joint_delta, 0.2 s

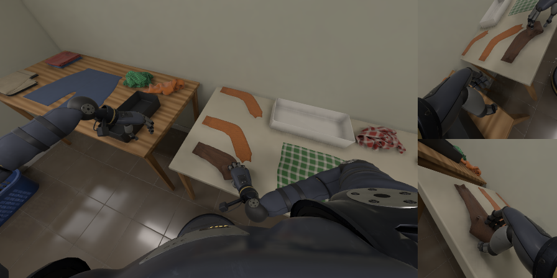R joints 29 52 -104 128 -41 -87 107, 328 -171 827, 38 -2 -93, 93 -4 38, 48, tips 15 16 125, 21 79 126, 4 79 125, -13 78 121, -28 80 109. L joints 67 54 -75 95 96 -55 -33, 541 191 977, -1 0 -100, -39 92 0, 50, tips 15 -14 124, 21 -79 126, 4 -79 125, -13 -79 122, -28 -82 109. Torso joints 768. Base. Head -12 55. Camera 120 -15 1468, 56 -12 -82, -21 -98 0

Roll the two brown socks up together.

R511507513509553519488482t501516497i499491498m500495499r500496500l500495500 L500500500500500500500501t500500500i500500500m500500500l500500500 B500500500
